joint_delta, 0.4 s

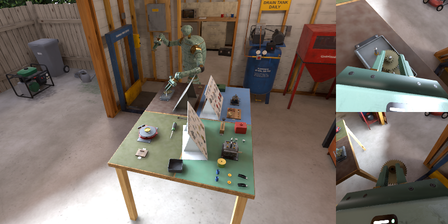R joints 59 61 -24 127 -132 87 -6, 508 -234 318, 69 45 -57, 55 -84 0, 21. L joints 25 66 -15 79 -128 45 -8, 576 587 79, 76 8 -65, 11 -99 1, 38. Torso joints 332. Base. Camera 1099 2574 1150, -21 -80 -56, -96 29 -5

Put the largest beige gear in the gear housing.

R343555559473489378519491 L239619682680524463626500 B500500500
